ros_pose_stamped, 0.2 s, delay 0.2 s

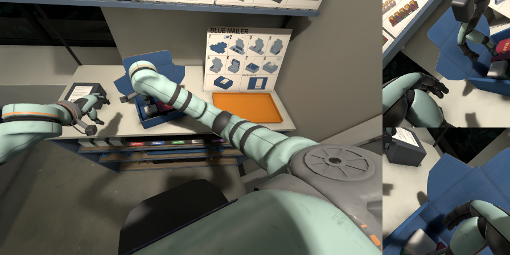R 554 -15 107, 0 0 -100, 100 5 0, 47, tips 12 9 104, 17 69 105, 3 69 105. L 506 139 147, 24 -10 -97, -89 37 -26, 66, tips 13 0 104, 18 -78 105, 4 -79 105. Base. Camera 139 -27 530, 45 -23 -86, -37 -93 6
right_pose: {position: {x: 0.5541, y: -0.0146, z: 0.1065}, orientation: {x: -0.690, y: -0.724, z: 0.002, w: 0.001}}
right_gripper: {position: 0.0472}
right_thumb: {thumb_x: 0.0124, thumb_y: 0.0090, thumb_z: 0.1045}
right_index: {index_x: 0.0175, index_y: 0.0687, index_z: 0.1054}
right_middle: {middle_x: 0.0031, middle_y: 0.0689, middle_z: 0.1051}
left_pose: {position: {x: 0.5056, y: 0.1387, z: 0.1467}, orientation: {x: -0.550, y: 0.825, z: -0.106, w: 0.072}}
left_gripper: {position: 0.0656}
left_thumb: {thumb_x: 0.0130, thumb_y: -0.0002, thumb_z: 0.1042}
left_index: {index_x: 0.0179, index_y: -0.0780, index_z: 0.1055}
left_middle: {middle_x: 0.0036, middle_y: -0.0788, middle_z: 0.1050}
base: {forward: 0.0000, left: 0.0000, turn_left: 0.000}

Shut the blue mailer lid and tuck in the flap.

right_pose: {position: {x: 0.5516, y: -0.0301, z: 0.1131}, orientation: {x: -0.649, y: -0.760, z: -0.011, w: -0.040}}
right_gripper: {position: 0.0575}
right_thumb: {thumb_x: 0.0125, thumb_y: 0.0036, thumb_z: 0.1045}
right_index: {index_x: 0.0175, index_y: 0.0752, index_z: 0.1054}
right_middle: {middle_x: 0.0031, middle_y: 0.0754, middle_z: 0.1051}
left_pose: {position: {x: 0.5058, y: 0.1386, z: 0.1466}, orientation: {x: -0.550, y: 0.825, z: -0.106, w: 0.073}}
left_thumb: {thumb_x: 0.0131, thumb_y: -0.0001, thumb_z: 0.1047}
left_index: {index_x: 0.0180, index_y: -0.0776, index_z: 0.1055}
